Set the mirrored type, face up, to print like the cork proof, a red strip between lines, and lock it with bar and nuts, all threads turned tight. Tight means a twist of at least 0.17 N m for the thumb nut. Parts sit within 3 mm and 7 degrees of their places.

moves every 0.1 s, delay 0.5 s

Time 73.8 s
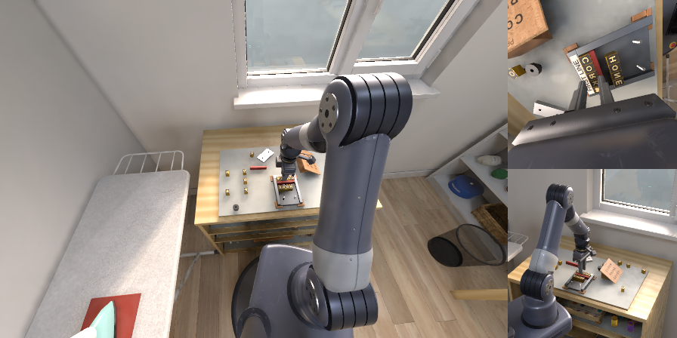C555 R530668363500600499496499400027e537546310 E515555

R486500519501505501500
R493500510
R497499503500501500500
hold
hold
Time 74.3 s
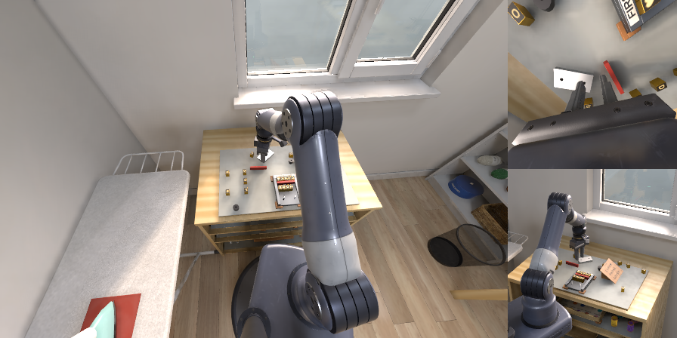C555 R511670388500600499474500403030e527562323 E515555

R501499499
hold
R498500500
R495500502
R490501503
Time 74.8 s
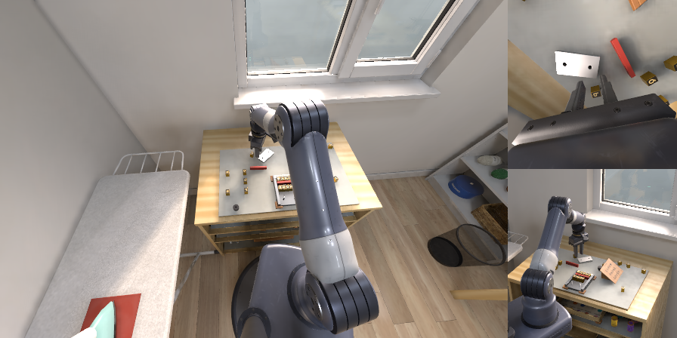C555 R508670393500600499471500404030e526564325 E515555

R486503504
R487506504
R491508503
R496507500
R499503499501500500482
hold
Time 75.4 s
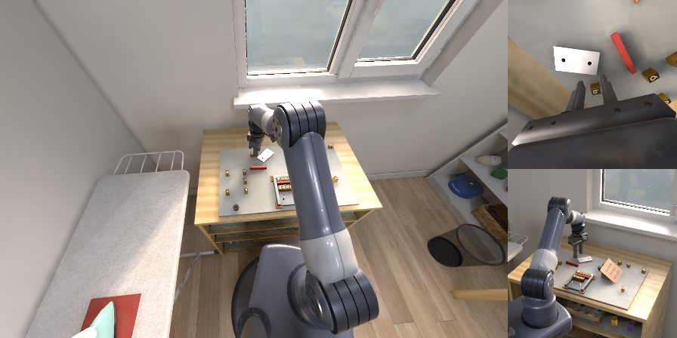C555 R504671394500600499471500404030e524567326 E515555

hold
hold
hold
R501495499500500500491
R502489498
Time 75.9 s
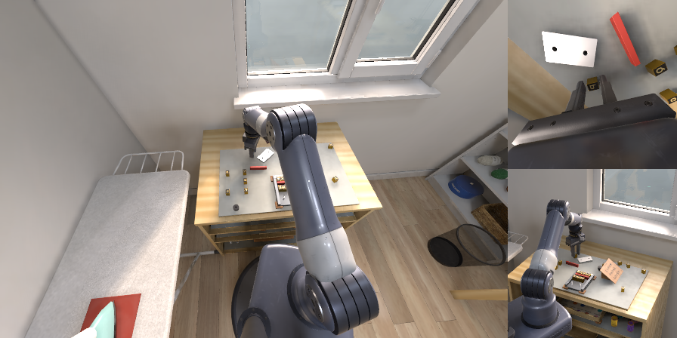C555 R501675395501600500471500404020e522570327 E515555

R506482493500499500500
R514479486500497501500
R526483473500494501500
R536489462500492500500
R541493457500490500500
R542495456499490500500
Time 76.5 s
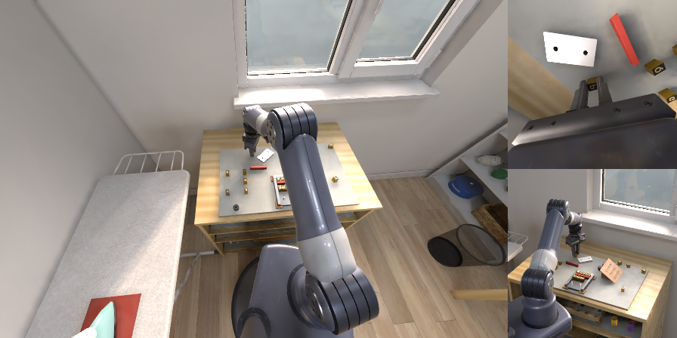C555 R501672395501600500471500404019e523567325 E515555

R543496455499490499500
R543496454500490499500
R544496454500490500500
R542496456500490500500
R536497463499492500500
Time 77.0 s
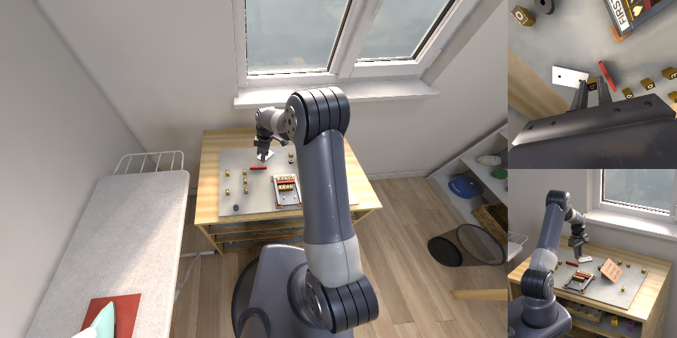C555 R518665378499600500485500401019e533549313 E515555

R528498470499493500500
R520500479500495499500
R513501487500497499500
R506501494
hold
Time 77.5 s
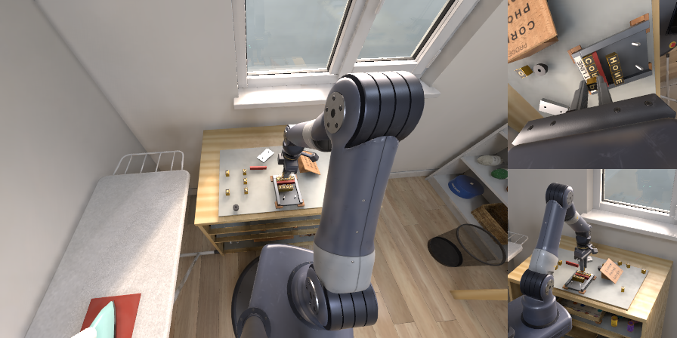C555 R540664354500600500503500400019e544538300 E515555

hold
R500504499
R500508499
R498509500
R496508500
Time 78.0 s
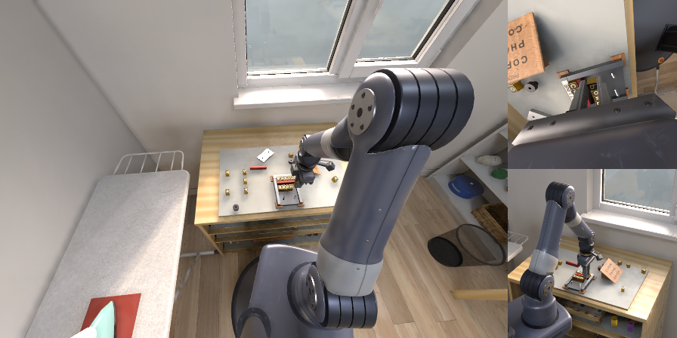C555 R548664346500600500509500400019e547536297 E515555

R497509500
R499509500
R500507500
R500505500
R500503500
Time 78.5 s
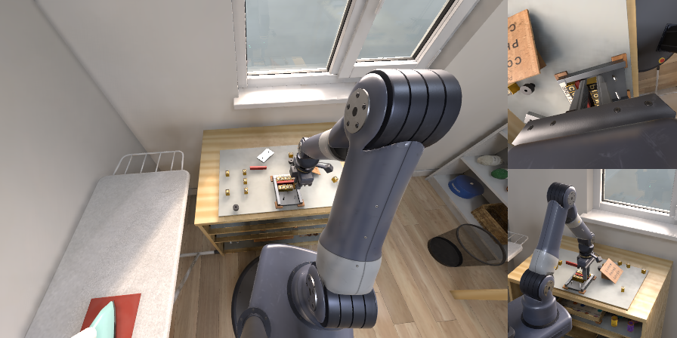C555 R547668346500600500509500400019e546538300 E515555

R499501501
hold
hold
hold
R500500500501500501510
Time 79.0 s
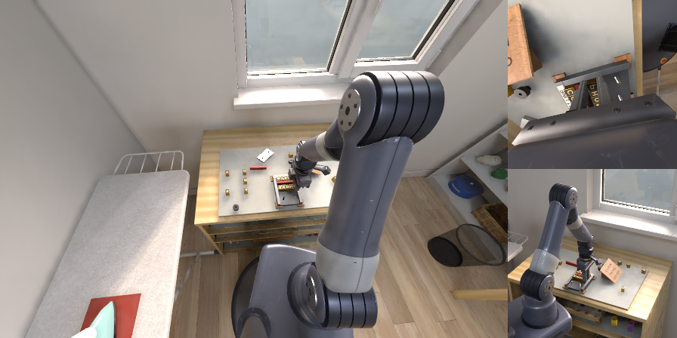C555 R547671346500600500509500400019e546540303 E515555

R500500500501500501504
hold
hold
hold
hold
R500494499
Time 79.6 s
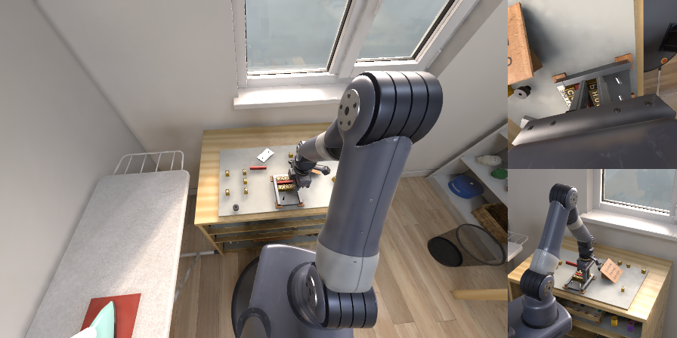C555 R547671347500600500510500400023e546540303 E515555

R498489500500498500500
R491488505500490500500
R481491513500479500500
R468495522500464500500
R457498529500452500540
R451500533500446500540
R450500533500444500540
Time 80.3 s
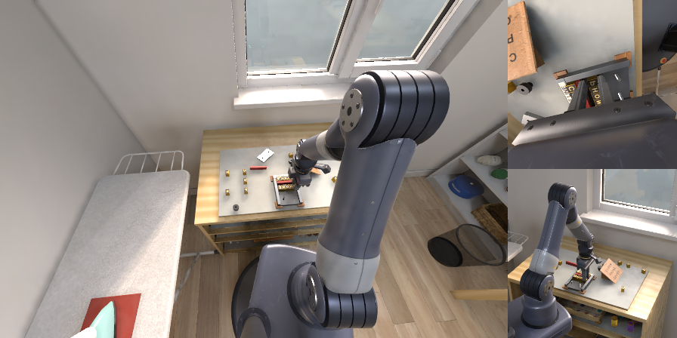C555 R545668348500600500516500401023e545538301 E515555

R451501532500446501540
R455502529500451501540
R469506521500464501540
R483509511501479500540
R494506504501491500537
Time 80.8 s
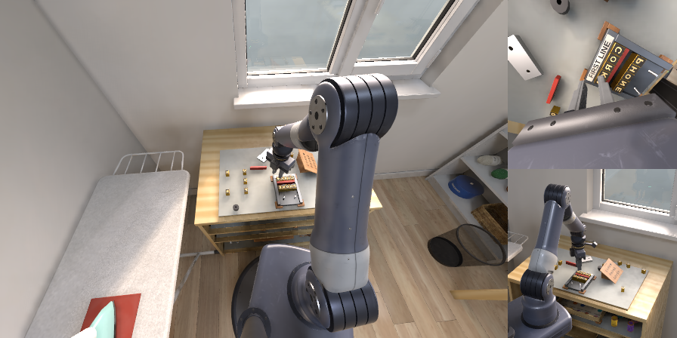C555 R522667363501600500586499449025e534545308 E515555

hold
R501499499
hold
R501500499
R501503500
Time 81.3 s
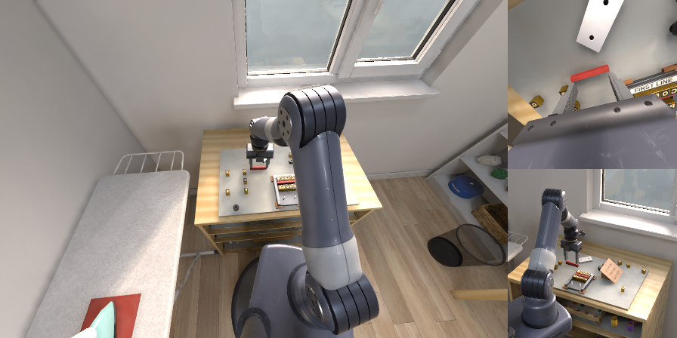C555 R507670373501600500600499503070e526553315 E515555

R501506500
R501508499
R501509499
R501507499
R500504499500500501483
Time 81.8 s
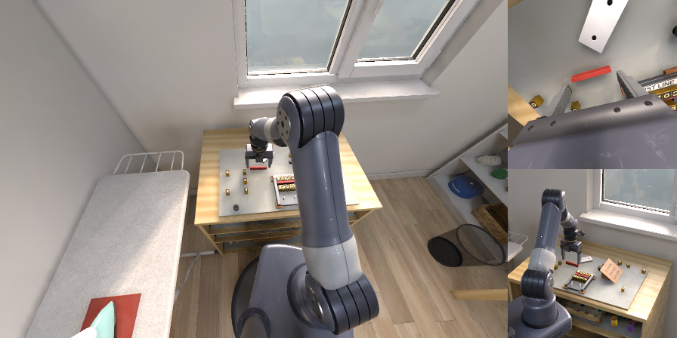C555 R507671373501600500600499503089e526553315 E515555

hold
R501500499500500500500
hold
R501498499
R501494499
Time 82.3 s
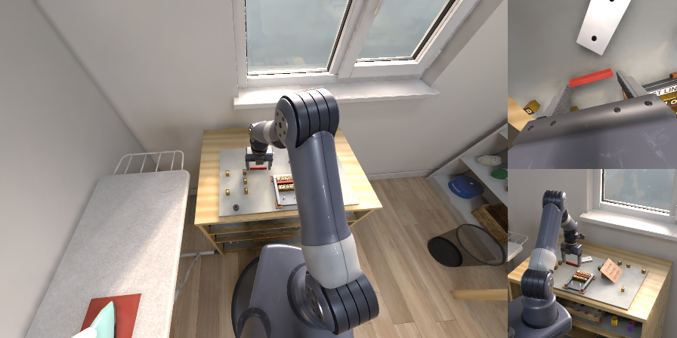C555 R507675373500600500600500503089e525555317 E515555

R501489498500500500490
R506479494
R513473486
R526477472500499500500
R539487458500497500500
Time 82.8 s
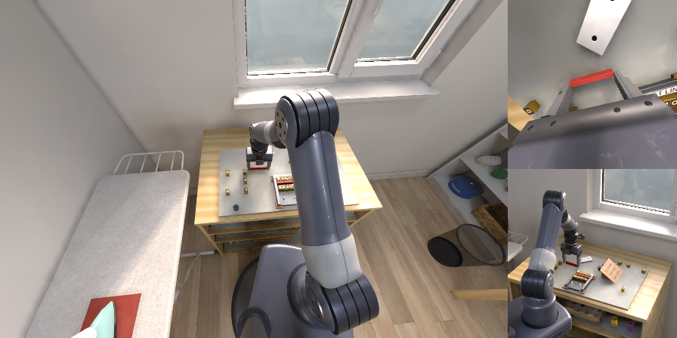C555 R507674373500600500600500503079e525555317 E515555

R546493451500497500500
R546497451500498500500
R541499456500498500500
R534500464499498499500
R524501474499498499500
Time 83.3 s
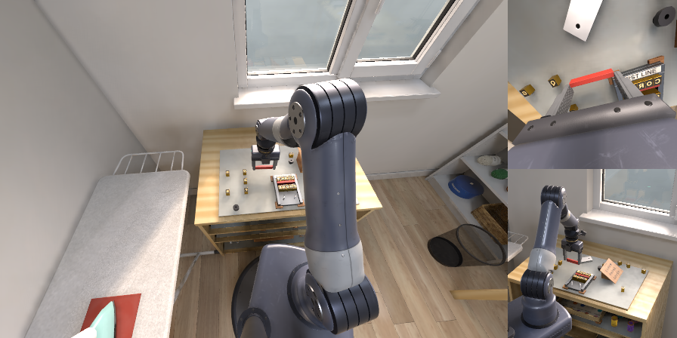C555 R518664362500600500600500505079e532543306 E515555

R515503484
R507502492
hold
hold
hold
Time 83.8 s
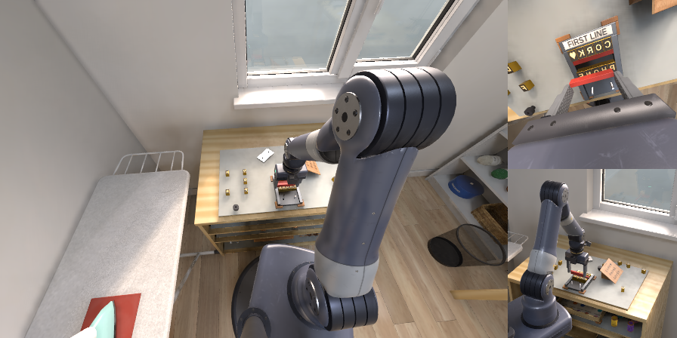C555 R537664341500600500600500509079e542534295 E515555

R501504500500500497500
R500509500501500495500
R499511500501500495500
R500510499501500497500
R499507499
R498504499
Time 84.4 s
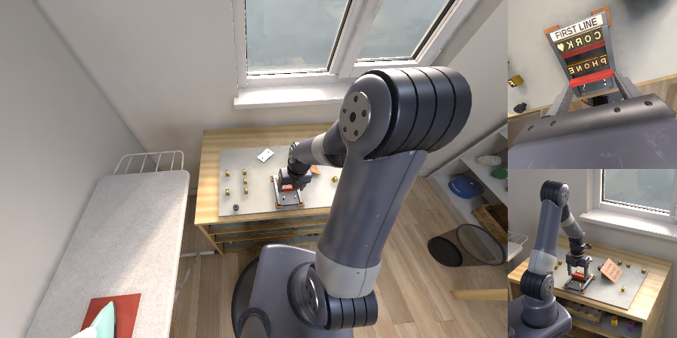C555 R539665339501600500600499509079e542535295 E515555

R499504499499500503500
R500505499499500505500
R501505500500500505500
R501503501500500503500
hold
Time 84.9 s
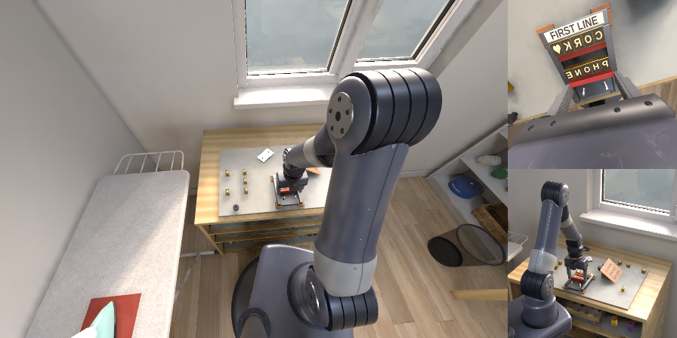C555 R538670339507600501599493509079e540537298 E515555

hold
hold
R500499503
R500500507
R500500508
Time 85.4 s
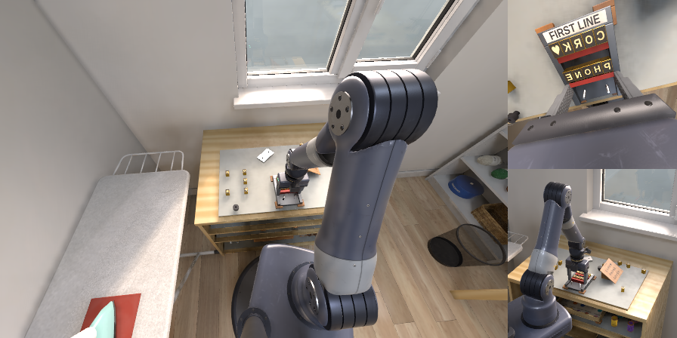C555 R538672340500600500600500509079e542538301 E515555

R500499508
R500499506
R500500504500500501510
R500500502500500501506
R500499501501500500500
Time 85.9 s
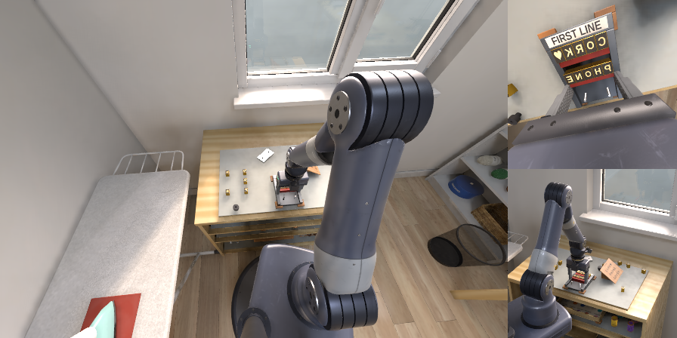C555 R538672342500600500600500509079e542539302 E515555

hold
hold
R501500500
hold
hold
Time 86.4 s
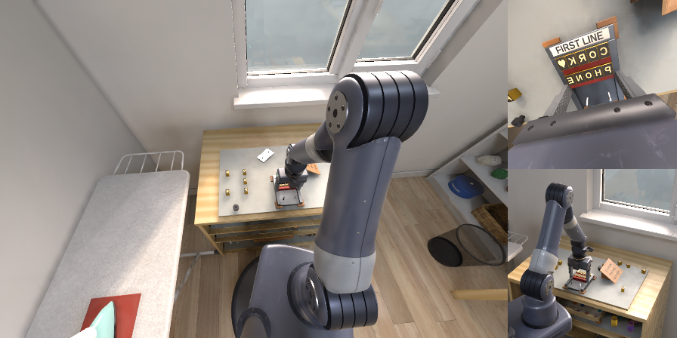C555 R538672344500600500600500509085e542539303 E515555

hold
R500493499
R500485499
R501475499
R502469502500499500500
R507472516500494500500
R513481532500488500460
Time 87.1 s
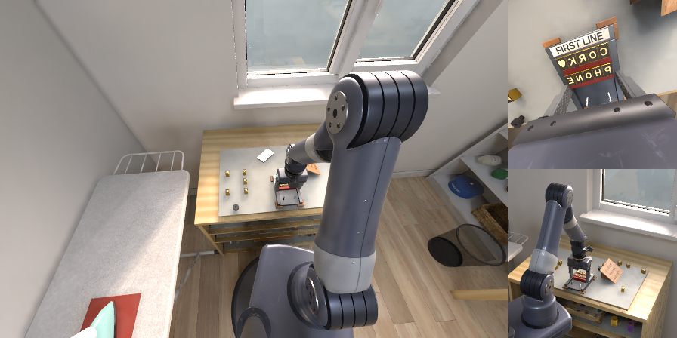C555 R538672344500600500600500509085e542539302 E515555

R519491548499482500460
R522497558500479500460
R523500561500478500460
R524500561501477500463
R524500561501477500500
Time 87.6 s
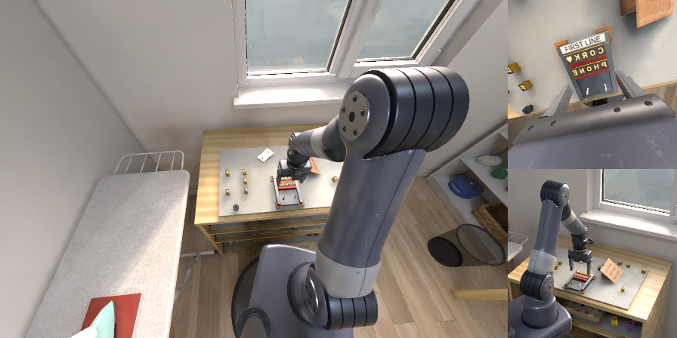C555 R540659350500600500599500516085e544535296 E515555

R524499561501477500500
R524499561501477500500
R523501559501478500500
R517512545501483500500
R511522529501489500500
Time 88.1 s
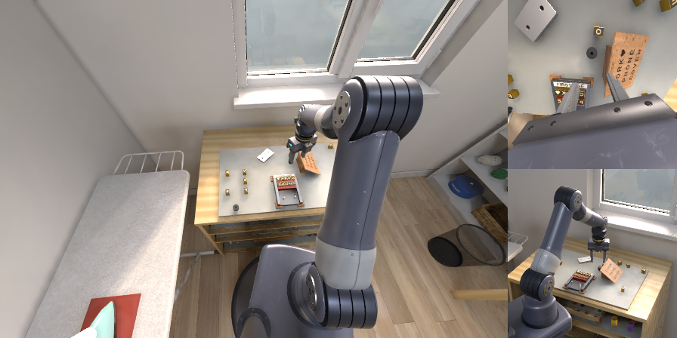C555 R552657381500600499585500553044e549550315 E515555

R505523514501495500500
R502520504
R500511500
hold
R500499499
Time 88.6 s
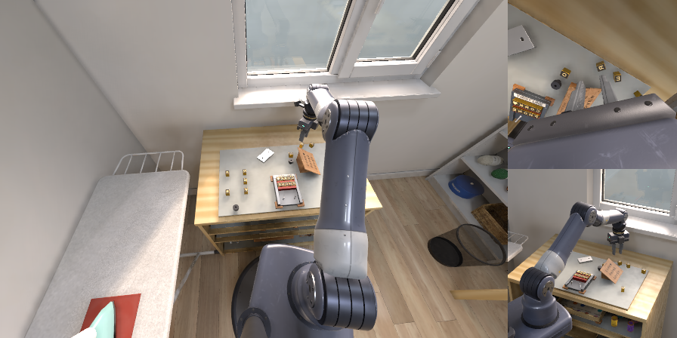C555 R563661409500600499559501581030e555574332 E515555

hold
R501500499
R500503499
R500508499
R500511499
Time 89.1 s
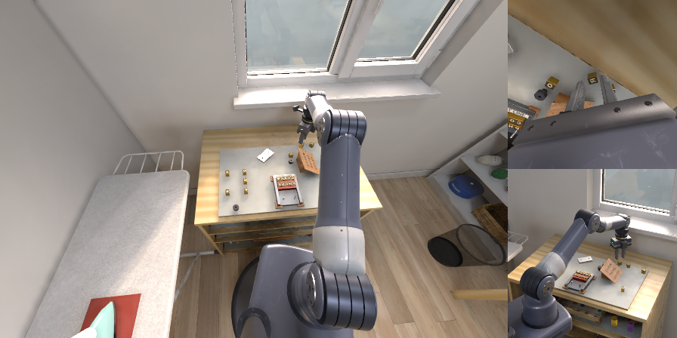C555 R564668412500600500557501582030e555577334 E515555

R501511499
R500508499
R500504499500500500483
hold
hold
hold
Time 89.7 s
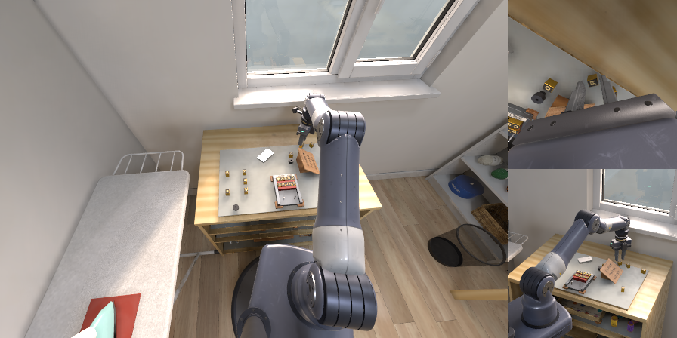C555 R564672412500600500557501582030e555580335 E515555

hold
R501495499500500500491
R501488499
R500477499
R499466498501501500500
